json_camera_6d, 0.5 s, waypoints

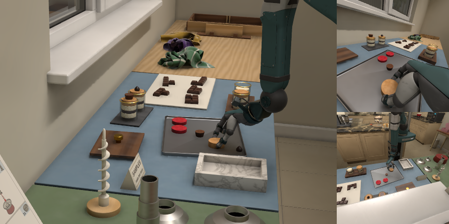R 148 86 1702, -56 80 20, -14 -33 93, 28, tips 15 17 124, 15 76 125, 6 43 68. Camera 1439, 4 -94 -33
{"arm": {"position": [0.148, 0.086, 1.702], "rotation": [-0.817, -0.492, -0.301, -0.142, -0.334, 0.932], "gripper": 0.028, "thumb": [0.015, 0.017, 0.124], "index": [0.015, 0.076, 0.125], "middle": [0.006, 0.043, 0.068]}}

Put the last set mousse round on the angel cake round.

{"arm": {"position": [0.163, -0.002, 1.709], "rotation": [-0.817, -0.493, -0.299, -0.139, -0.336, 0.932], "gripper": 0.013, "thumb": [0.015, 0.022, 0.123], "index": [0.015, 0.071, 0.125], "middle": [0.006, 0.043, 0.067]}}
